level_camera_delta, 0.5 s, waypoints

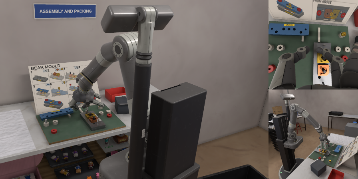R -266 716 1436, -22 83 51, 88 -6 48, 21, tips 0 -23 175, 30 125 157, 0 21 178, -30 125 157. Base. Camera 812, 2 38 92, 100 -6 0

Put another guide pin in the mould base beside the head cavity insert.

R330511411491499495501t500500500i500500500m500499500r500499501 B500500500
